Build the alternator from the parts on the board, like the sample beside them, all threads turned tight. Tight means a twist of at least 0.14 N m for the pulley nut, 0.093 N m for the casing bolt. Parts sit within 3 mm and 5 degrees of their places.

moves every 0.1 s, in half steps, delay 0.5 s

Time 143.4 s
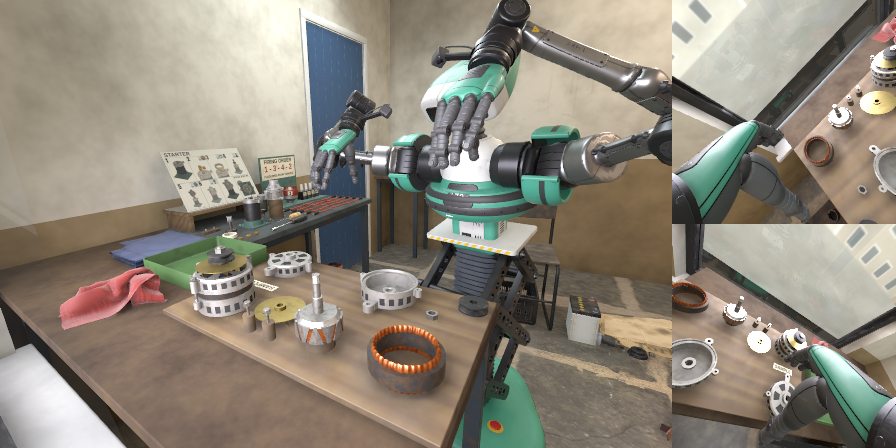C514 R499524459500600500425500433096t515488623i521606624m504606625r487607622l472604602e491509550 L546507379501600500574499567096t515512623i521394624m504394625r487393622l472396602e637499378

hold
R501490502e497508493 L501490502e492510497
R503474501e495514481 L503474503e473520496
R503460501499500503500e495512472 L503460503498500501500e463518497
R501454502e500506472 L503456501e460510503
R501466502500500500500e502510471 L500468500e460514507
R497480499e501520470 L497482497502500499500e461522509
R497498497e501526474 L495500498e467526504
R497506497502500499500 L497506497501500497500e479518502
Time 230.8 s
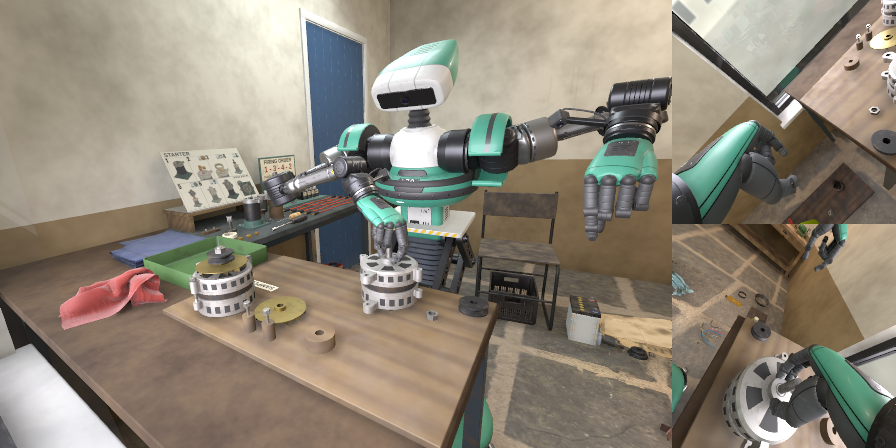C514 R524562420498600497565499424026t516525624i524566625m506567625r490543556l478541551e455533501 L597537371501600500573499568019t515477624i515429625m506456574r490460566l479461560e674490447

Rt498518495
hold
hold
hold
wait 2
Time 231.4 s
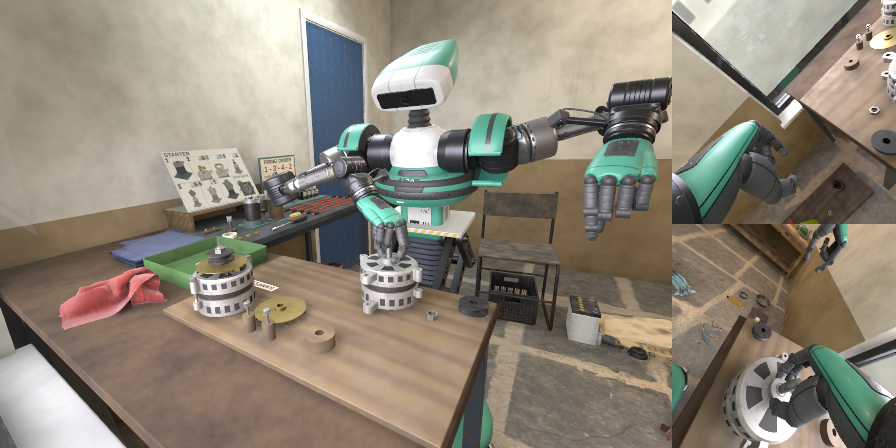C514 R524562420498600497566499425026t517525624i524566625m506566625r490543556l478541551e455533501 L597537371501600500573499568019t515477624i515429625m506456574r490460566l479461560e674490447

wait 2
Rt499509498i499496499m500495498
Rt500501500i500499500m500499500
Rt500499500i500501500m500501500
Rt500499500i500502500m500502500
Rt500498500i500502500m500502500
Rt500498500i500503500m500503500
Rt499492500i500509500m500509500r500500503l500500502
Rt499494500i500509500m500509500r500499504l500499503
Rr500497504l501498506
Rr500498505l500499503
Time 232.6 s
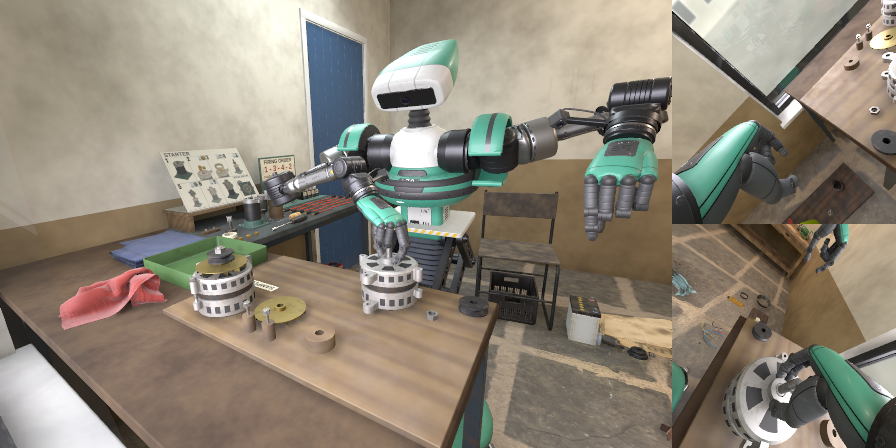C514 R525562420498600497566499425031t516522624i524568625m506569626r490543556l478541551e455533501 L597537371501600500573499568019t515477624i515429625m506456574r490460566l479461560e674490447

Rr500499505
Rr500501503l500500502
Rr500500502
Rr500500502
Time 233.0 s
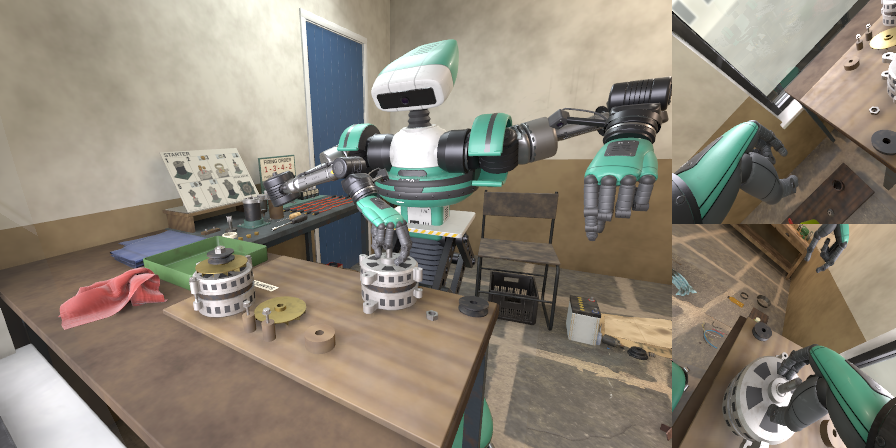C514 R525562420498600497566499425046t515516624i524577625m506578626r490542559l478541553e455533501 L597537371501600500573499568019t515477624i515429625m506456574r490460566l479461560e674490447

R500498500l500500502
R500496500
Rl501500501
hold
hold
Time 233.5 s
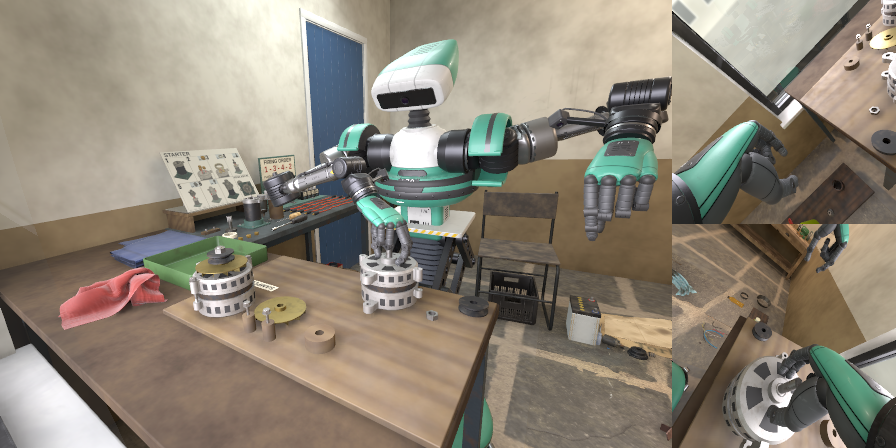C514 R524562420498600497566499425048t515515624i524578625m506579626r490540565l478540558e455533501 L597537371501600500573499568019t515477624i515429625m506456574r490460566l479461560e674490447

Rl500499500
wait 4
R500486500
R497474499500502500500
R485470495500510500500
R470474490502518499500
R457482484502524499500
R455492483502526499500
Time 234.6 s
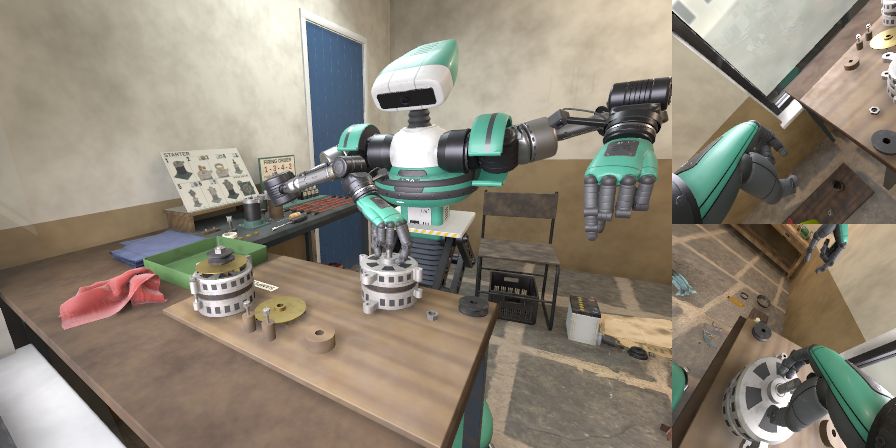C514 R525562419498600497566499425048t515515624i524578625m506579626r490540566l479539559e455533500 L597537371501600500573499568019t515477624i515429625m506456574r490460566l479461560e674490447

R460498486502526499500
R470500488503520501500
R484500493503512501500
hold
